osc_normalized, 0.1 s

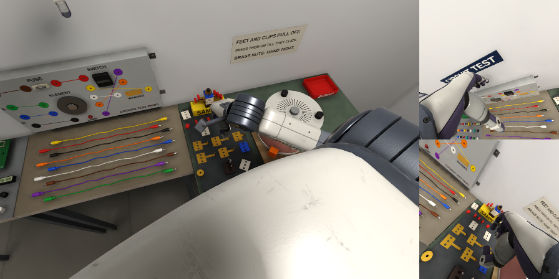R 393 -269 961, 0 0 -100, 97 -24 0, 25, tips 16 19 106, 17 75 107, 6 44 74, -10 40 66, -21 39 59. L 624 -35 1322, 0 0 -100, -100 0 0, 96, tips 15 12 123, 21 -106 124, 4 -106 125, -13 -107 122, -28 -104 102. Base. Head -34 60. Camera 105 -37 1521, 41 -28 -87, -56 -83 0

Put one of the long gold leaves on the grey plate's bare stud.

[0.002, 0.095, -0.130, 0.002, 0.000, -0.031, 0.47, 0.000, 0.000, 0.000, 0.000, 0.000, 0.000, 0.000, 0.000, 0.000, 0.000, 0.000, 0.000, 0.000, 0.000, 0.000, 0.000, 0.000, 0.000, 0.000, 0.000, 0.000, -1.00, 0.000, 0.000, 0.000, 0.000, 0.000, 0.000, 0.000, 0.000, 0.000, 0.000, 0.000, 0.000, 0.000, 0.000, 0.000, 0.000, 0.000, 0.000, 0.000, 0.000]
